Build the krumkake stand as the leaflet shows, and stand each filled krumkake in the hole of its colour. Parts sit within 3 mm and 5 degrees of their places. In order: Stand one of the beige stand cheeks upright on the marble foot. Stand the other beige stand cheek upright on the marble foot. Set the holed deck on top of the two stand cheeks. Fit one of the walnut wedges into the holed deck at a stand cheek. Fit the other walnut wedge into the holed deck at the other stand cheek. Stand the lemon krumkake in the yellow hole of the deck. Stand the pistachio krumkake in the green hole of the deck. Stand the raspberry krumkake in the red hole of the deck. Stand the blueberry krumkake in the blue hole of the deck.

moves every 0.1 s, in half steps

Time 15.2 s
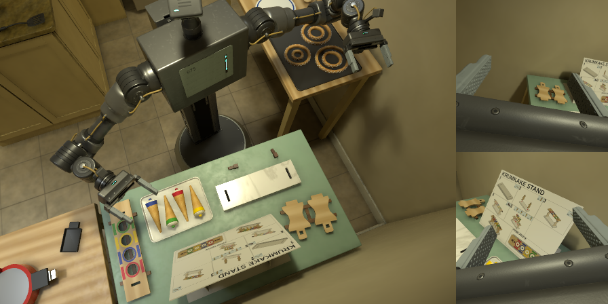C568 R431708287584513448456460419110e345748348 L614684393519513403402495480110e608721501

hold
R500496500 L500496500
R500488500e500488500 L500488500e500488500
R500478500e500478502 L500476500e500478500
R500466500e500466502 L500466500e500466500
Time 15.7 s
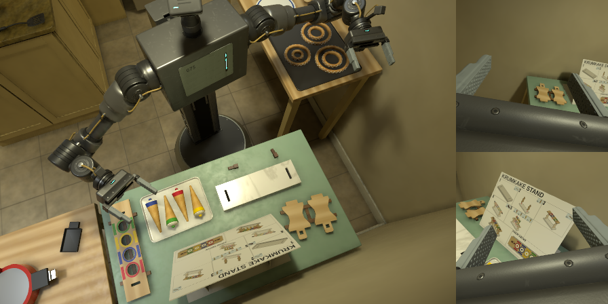C568 R431705287584513448456460419110e345745348 L615681393519513403402495480110e608718501

R500456500e500458498 L500456500e500456500
R500446500e497448495 L500448500e502446501
R500448500e497450497 L500448500e502448501
R500452500e498452499 L498450500e500452500
R500456502e500456500 L498454500e500456500
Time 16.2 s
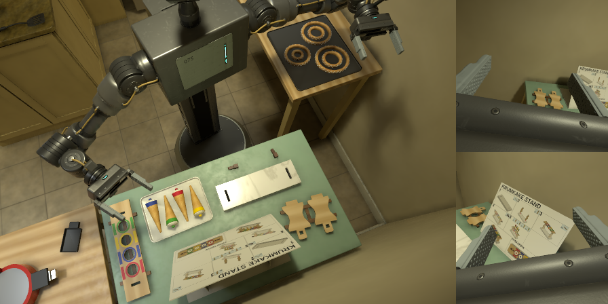C568 R431692287584513448456460419110e345733347 L614667393519512403402495480110e608705501

R500458502e500460502 L500460500e500460500
R500458500e500460502 L500460500e500460500
R500456500e500456500 L500456500e500458500
R500456500e500456500 L500454500e500456500
R500454500e500456500 L500454500e500456500
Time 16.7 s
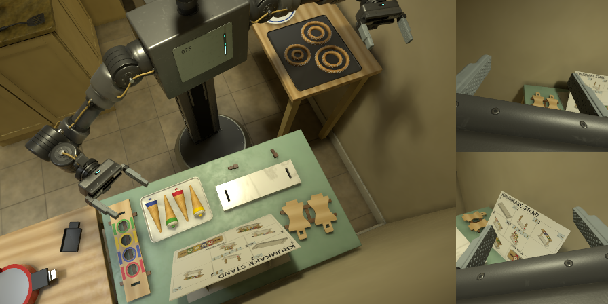C568 R431680287584513448456460419110e345721347 L614656393519512403402495480110e608694501

R500456500e500456500 L500456500e500456500
R500458500e500458500 L500458500e500458500
R500458500e500458500 L500460500e500460500
R500458500e500458500 L500458500e500458500
R498458500e500458500 L500458500e500458500
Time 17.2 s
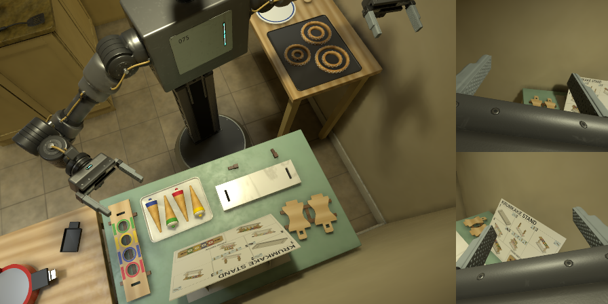C568 R431669287584513448456460419110e345710347 L615645393519513403402495480110e608683501

R498460500e500460502 L500458502e500460500
R500460500e500460502 L500460502e498462500
R500462500e503462503 L500462500e498464500
R500468500e505468505 L500468500e498470499
R500480500e503480505 L500480500e498480499
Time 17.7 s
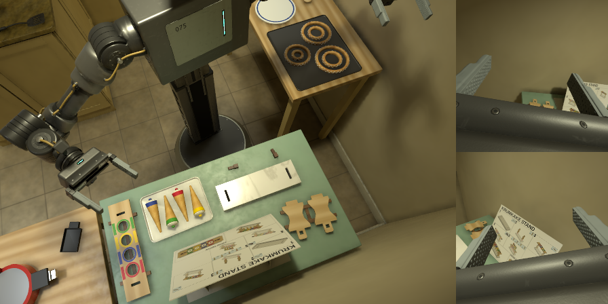C568 R431660287584513448456460419110e345700347 L615636393519513403402495480110e608673501

L500492500
R500496500
hold
L500496500
hold
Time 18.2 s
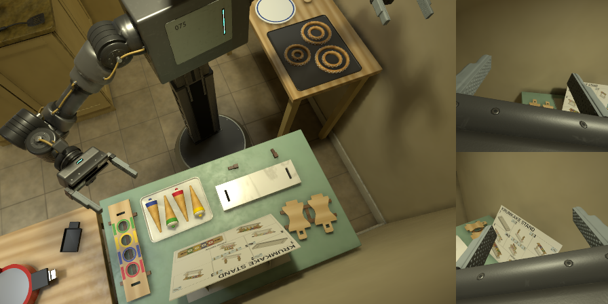C568 R431659287584513448456460419110e345699348 L615635393519513403402495480110e607672501

hold
B502500496
R500500500 B508500486
B516500470
R501504494 L502502489 B524499454
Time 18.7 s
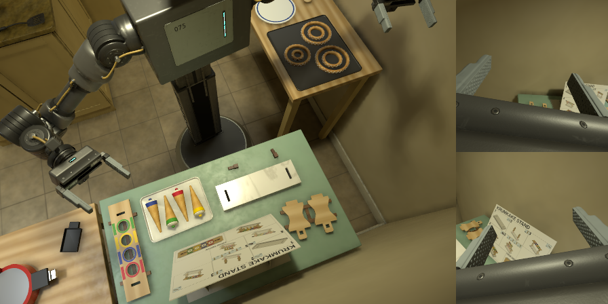C568 R424659286581512443452460422110e343699350 L613635382513512402401495486110e611672492

R500504490 B531498442
L499502486 B536498434
B539498430
B539498429
R497500503 B537498433
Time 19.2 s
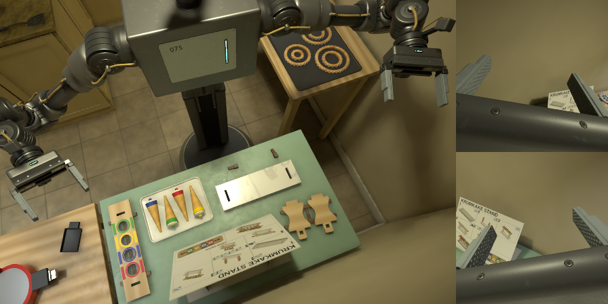C568 R394659281565513425434460437110e332699363 L601635325488513401401495511110e627671436

R497498505 B534498438
B528498449
B520499462
R501498504 L502498508 B512499479
R504496507
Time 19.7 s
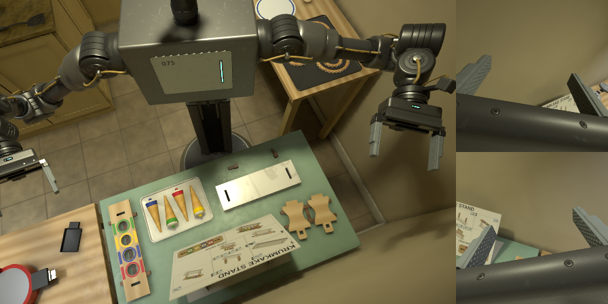C568 R376660281553513416425460447110e327699374 L588636295474513404403495525110e630672396

R506494507 L505496513
hold
hold
hold
hold
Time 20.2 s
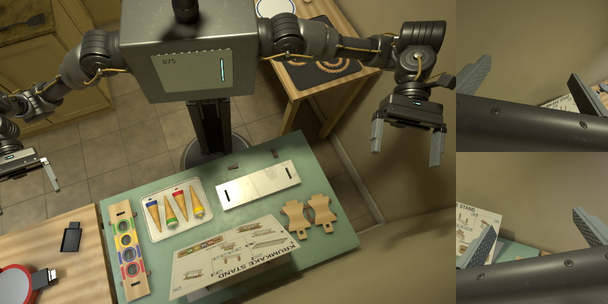C568 R377659282553513416426460447110e326699374 L589635296474513404403495525110e629672396

hold
hold
hold
R500500502
R500502498 L500502498500500500460
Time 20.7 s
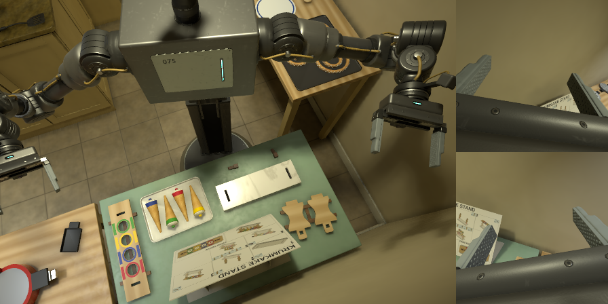C568 R377659282553513416425460447110e326699374 L589635297474512404403495525110e629672396

R509506494502498501500 L499512494502500500460
R520512489505496503500 L500524492506498499460
R542526479507490504500 L503550487510498500500
R563540470512486507500 L504578481515496501466
R577550463516482508500 L506598474518496500500
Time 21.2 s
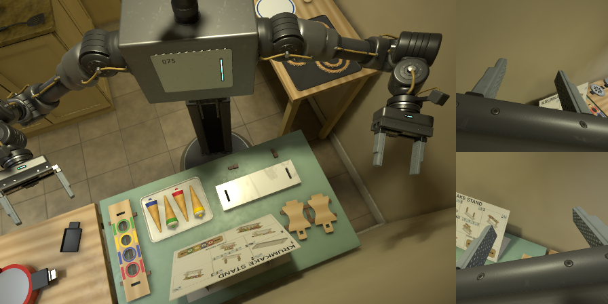C568 R387666277559521422432461438110e325696369 L589647293476520405403494523070e629675396

R585556459517480510500 L505608470522494499500
R588560462517480510500e510476423 L504612472527494500500
R587562467519480510500e523490416 L503612479529492499500
R587566477519478510500e535504415 L504612483531492499500
R587570485517478512500e544512419 L504614485533492498500
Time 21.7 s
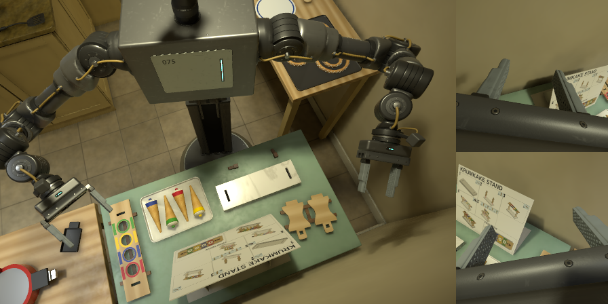C568 R410682268569538438448467421110e329691350 L590677287482543412402490515062e629675396

R587572493517478512500e550520426 L503612485533492498500
R584570498519480510500 L505610486533492498500e510456475
R582572499519480510500e545508438 L507610488531492499500e499496461
R582574499519480512500e545502440 L505610486531492501500e488540443
R583574503517480512500e544496442 L501612487533492500500
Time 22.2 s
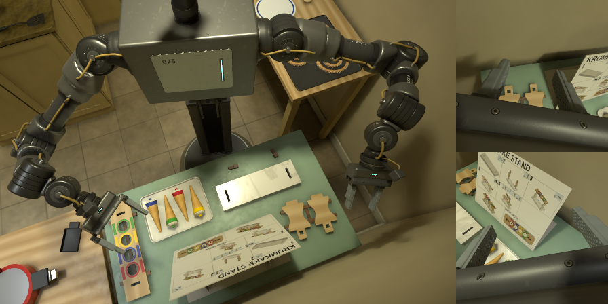C568 R432701268574553459467477409110e341695333 L591706283489567426401488504062e629671388

R582574507517478510500e550500445 L502612489534492498500
R578576514519480510500e554512452 L502608491536492497500e475542430
R576578523519480510500e552510459 L501604494536492497500e479518431
R571578530517482510500e549510465 L501600496537490499500e482504432
R570578534515482511500e554516468 L501602498539490499500e479500429
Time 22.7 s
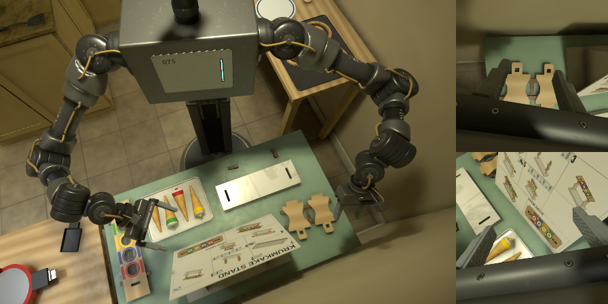C568 R452721273574565482485489402110e355696321 L592733281494587451401489493062e623681370

R566576535514482509500 L503600497538490497500e476500426
R564572534514482509500 L501600498536492497500e469502423
R552558527512486507500e541504476 L501600498537490499500e465498422
R535540518510490506500e526492479 L501600498539490499500e457496416
R516522508 L502594500536492497500e451498415
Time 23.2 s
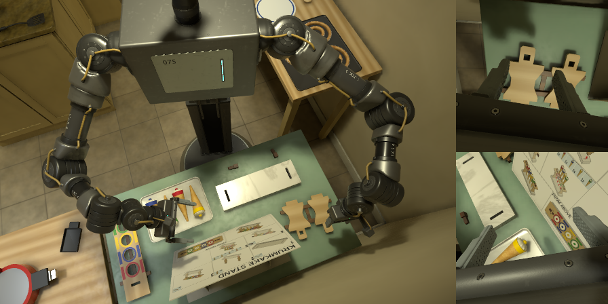C568 R465736279571571498498500400110e367699314 L592760280498598482402495482062e615680350

R505508505 L500588500534492498500e443504417
L500570500526492498500e446508431
L502544500518496498500
L502524501510498498500
hold
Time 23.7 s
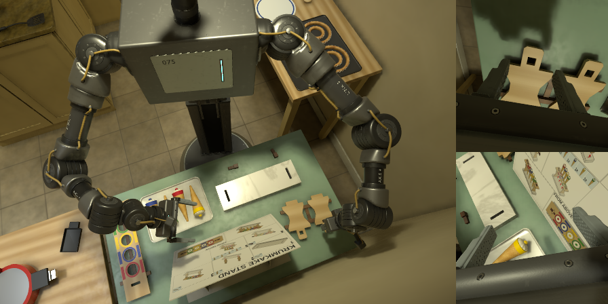C568 R466737279571571499498500400110e368700314 L592773280500600500403500477062e603682335

hold
hold
hold
L500510500
L500524500
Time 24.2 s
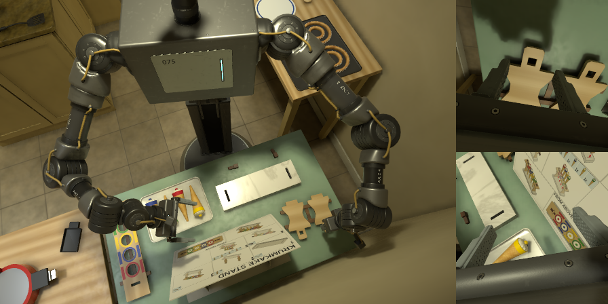C568 R466737279571571499498500400110e368700314 L592774280500600500403500477062e603682335

L498540500
L498550500
L498548500
L500540500
L500526500
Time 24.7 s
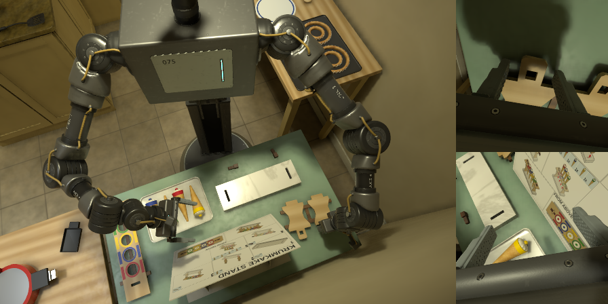C568 R466737279571571499498500400110e368700314 L592786280500600500403500477062e599688333

L498516500
L500506500
hold
hold
L500498500500500500460
L500498500500500500460
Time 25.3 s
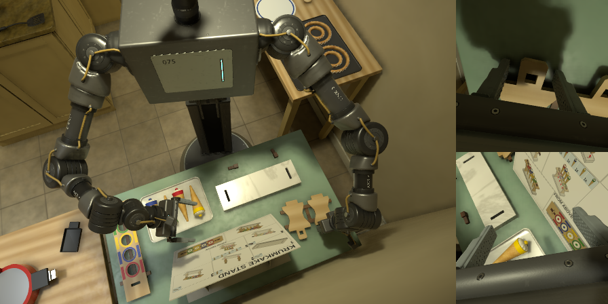C568 R466737279571571499498500400110e368700314 L592787280500600500403500477061e598689333

L500500500500500500460
L500500500500500500460
L500500500500500500466
hold
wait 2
L498490500
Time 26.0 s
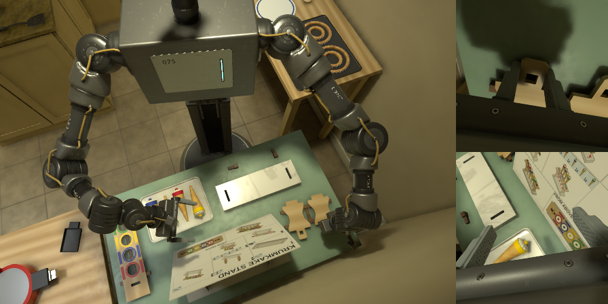C568 R466737279571571499498500400110e368700314 L592787280500600500403500477033e598689333

L496478501498500500500
L486462503495504503500
L471452507489510507500
L453444511480516511500
L438442515475520516500
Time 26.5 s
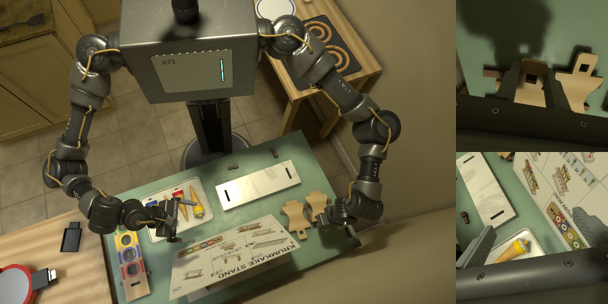C568 R466737279571571499498500400110e368700314 L585776281494599489401493486033e606685340

L431440519471522517500
L428442517471522517500
L428442517471522517500
L426442516471522517500
L424446518471524517500
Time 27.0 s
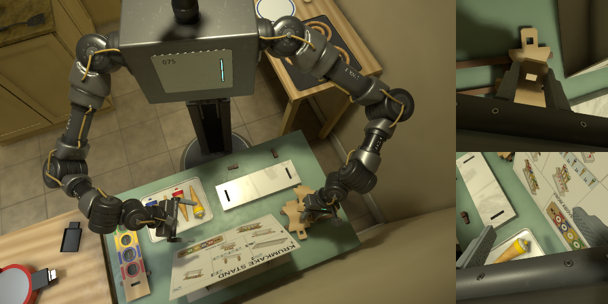C568 R466737279571571499498500400110e368700314 L566760286477592467403478509033e617682355

L426450518471524517500
L427458520469524518500
L428466517469522518500
L427472520471522517500
L427472520471522517500
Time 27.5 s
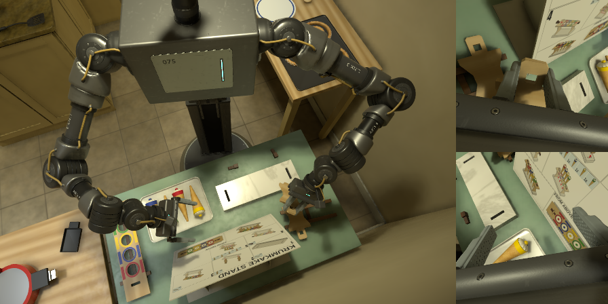C568 R466737279571571499498500400110e368700314 L547751291456576452411470535033e621683366

L429472519471522517500
L429472519469524518500
L427472522469524518500
L428472524471522517500
L428472524471522517500
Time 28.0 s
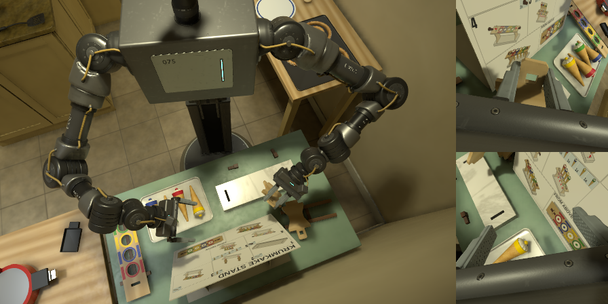C568 R466737279571571499498500400110e368700314 L529743296435554446426470560033e621689372

L430476523471522515500
L428482524471522515500e482536502
L428490524471522517500e477540499
L428498526469522518500
L430504527471522515500
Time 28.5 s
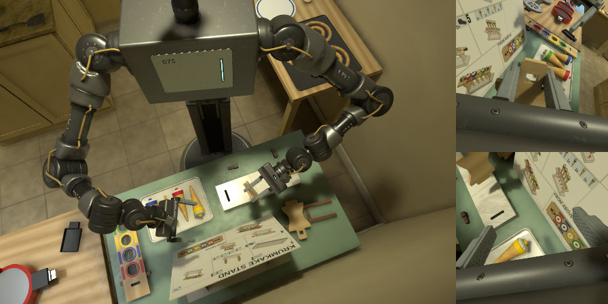C568 R466737279571571499498500400110e368700314 L510740303419529450443480580033e616699373

L430504527471522515500
L430504527471522515500
L430506527471522517500
L436508526473522515500
L447512521478518511500
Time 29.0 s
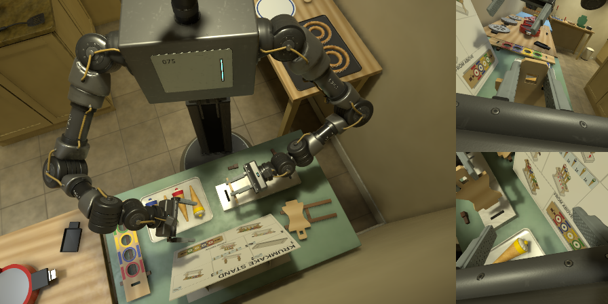C568 R466737279571571499498500400110e368700314 L493742309408505462462496592033e605712371

L463518515483512508500
L480518509491508504500
L493514504
L498508500
hold
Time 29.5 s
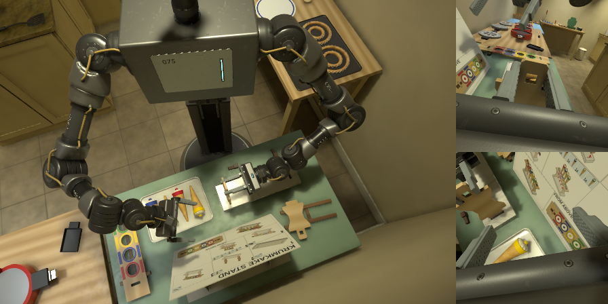C568 R466737279571571499498500400110e368700314 L489746311406500467467500594033e600716370

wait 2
L500502502
L500504502
L500508502
L500510500
L498512500
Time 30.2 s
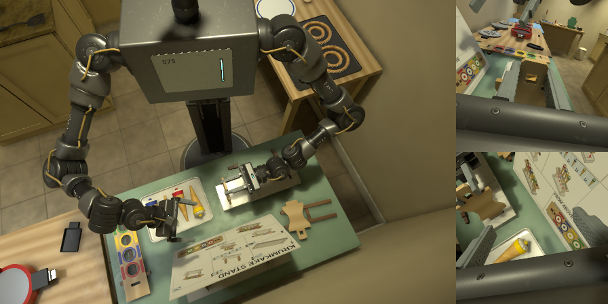C568 R466737279571571499498500400110e368700314 L489747311406500467467500594033e600717370

L498512500
L500508500
L500504502
hold
hold
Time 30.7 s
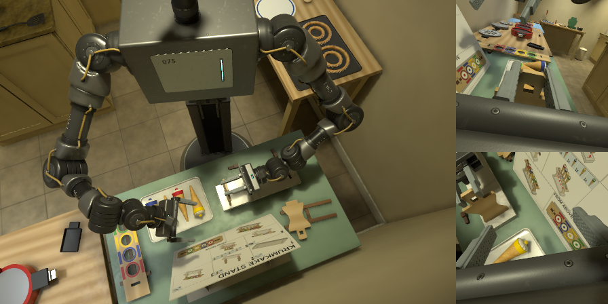C568 R466737279571571499498500400110e368700314 L489748311406500466466500594033e599717370

L500506502
L500508502
L500514502
L500520502
L502524501
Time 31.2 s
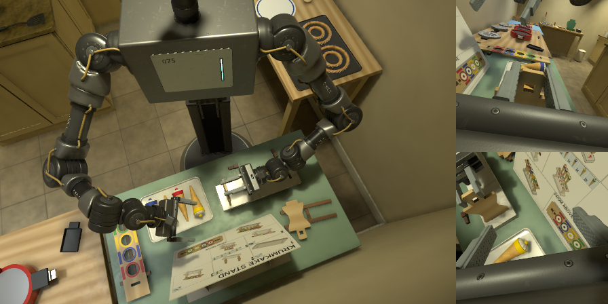C568 R466737280571571498498500400110e368700314 L488748311406498467467500594033e598718370

L504528501
hold
L504530501503498495517
hold
hold
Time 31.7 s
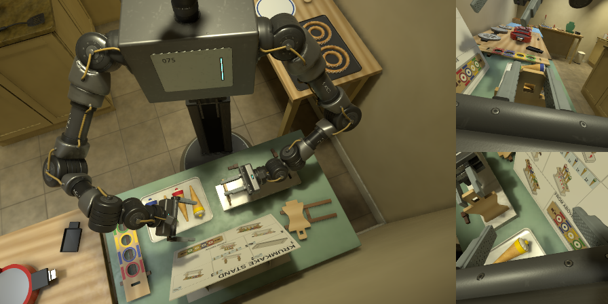C568 R466737280571571498498499400110e368700314 L489750311406498467467500594040e598718370

hold
L499502496500500498500
hold
hold
hold
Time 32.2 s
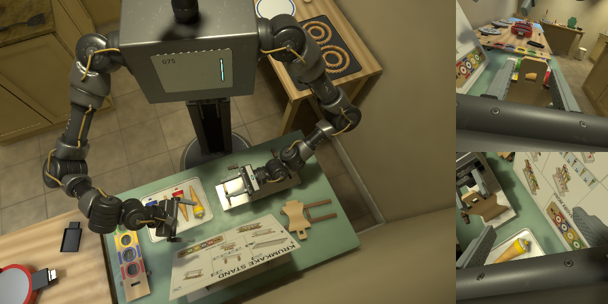C568 R466737280571571499498500400110e368700314 L489752311406500467467500594050e598719370

hold
L501500498
hold
hold
hold
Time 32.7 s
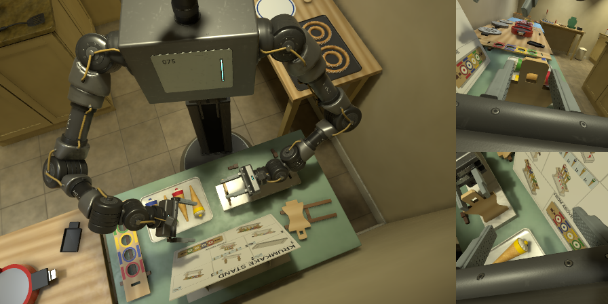C568 R466737279571571499498500400110e368700314 L489752311406500467467500594050e598719370

R512498505501498498500 L509500504
R529496507501498494500 L523500509
R555490513501498485500 L540498513502498500500
R575486521500496482500 L553496516504496499512
R593482527499496480500 L561486514509494496500
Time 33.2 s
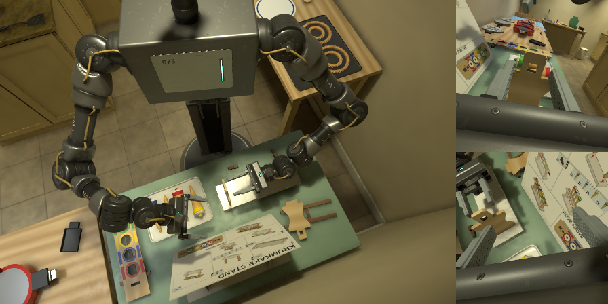C568 R478735283578563501501500400110e373703314 L498752314406502465465498594050e603715374

R599482527499496480500 L562476510515488492500
R602484529500498482500 L560464502521484487500
R601484527500498484500 L557460498527480485500
R593484527501498487500 L555458497529478485500
R584486523500498492500 L555458497529478485500
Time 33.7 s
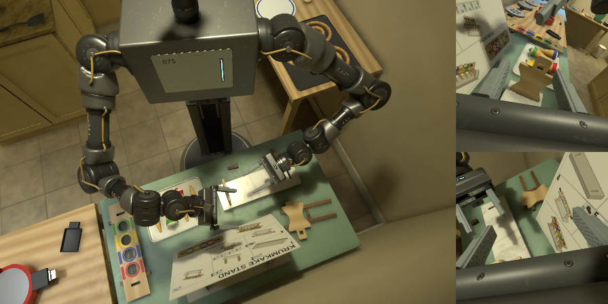C568 R503730290586552503503500400110e389710314 L513742314415522453449484584062e616701381

R562490518 L557458497529478485500
R540494511500500498500 L558460494529478485500
R517496504 L557470490529478485500
L555484482527478483500
L553500473527478483500
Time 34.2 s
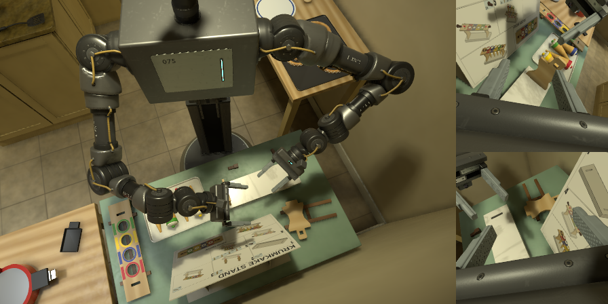C568 R511729292586550503504500400110e397711313 L528735311430547446430473566062e625683384

L554510466529478485500
L555516462529478485500
R500502500 L555520464531478484500
L555520464531478484500
L555518464529478483500
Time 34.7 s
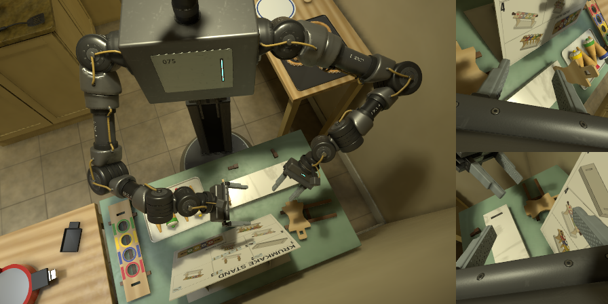C568 R511729292586550503504500400110e397711313 L543739302449569449415469543062e626678377

L556516466529478483500e492486449
L556516466529478485500
L553520464529478485500
L549526465531478482500
L541538463531478482500
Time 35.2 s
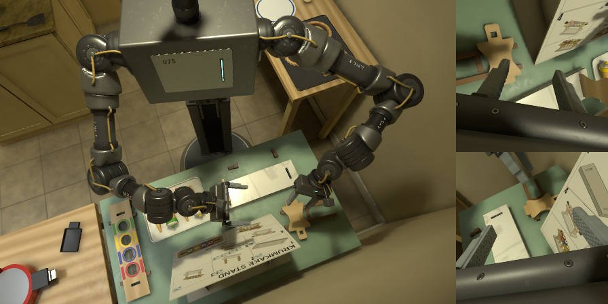C568 R511729292586550503504500400110e397711313 L556745292469587462405474517062e623676363

L531552459531476482500
L523564457531476482500
L518568456531478482500
L516570457531478482500
L517570459529478485500e429512412
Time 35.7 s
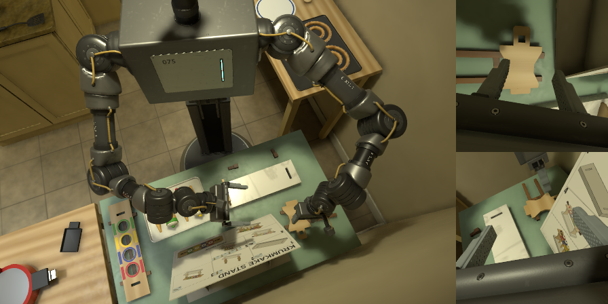C568 R511729292586550503504500400110e397711313 L562761281488598483401487491062e609682342

L515566461527480485500e427496413
L514560464525482486500e424490417
L511544470519486487500e431496435
L508528482512490491500
L502514493
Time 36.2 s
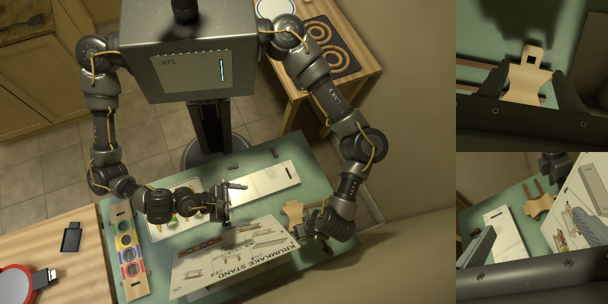C568 R511729291586550503504500400110e397711313 L565773274499600500403499477062e592681324

L500506500501498498500
hold
hold
hold
L500500498
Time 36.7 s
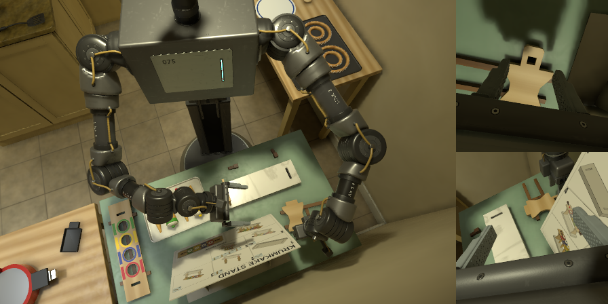C568 R511729292586550503504500400110e397711313 L565773274500600500403500477062e591682323

hold
L500510500
L500522502
L500538502
L500548500
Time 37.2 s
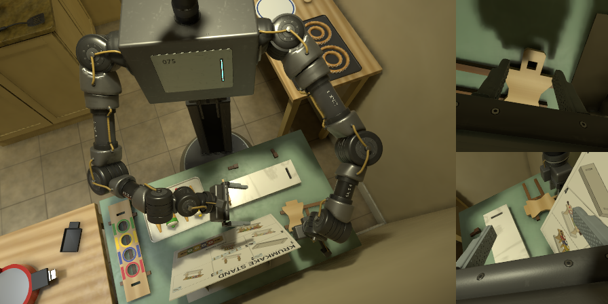C568 R511729292586550503504500400110e397711313 L566779274500600500403500477062e589684323

L498548499
L500540500
L500526500
L500514502
L500506500
